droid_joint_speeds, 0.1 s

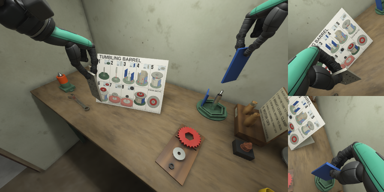R joints 140 75 -98 112 99 -85 24, 436 -286 394, 1 -1 -100, 97 26 0, 1, tips 15 40 125, 24 55 126, 6 56 125, -10 43 56, -22 41 51. L joints 124 69 -91 122 97 -73 27, 429 169 326, 1 0 -100, -86 50 0, 1, tips 15 -38 125, 23 -53 126, 7 -55 126, -10 -43 56, -22 -42 51. Torso joints 282. Base. Head 0 36. Camera 125 -2 495, 76 0 -66, 0 -100 0

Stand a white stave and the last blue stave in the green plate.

[-0.01, -0.04, -0.01, -0.03, -0.01, 0.01, 0.01, 1.00, 0.000, 0.000, 0.000, 0.000, 0.000, 0.000, 0.000, 0.000, 0.000, 0.000, 0.000, 0.000, 0.000, 0.000, 0.000, -0.02, 0.01, -0.01, -0.03, 0.00, 0.02, -0.04, 1.00, 0.000, 0.000, 0.000, 0.000, 0.000, 0.000, 0.000, 0.000, 0.000, 0.000, 0.000, 0.000, 0.000, 0.000, 0.000, 0.000, -0.051, -0.109, -0.05, 0.00, 0.00]
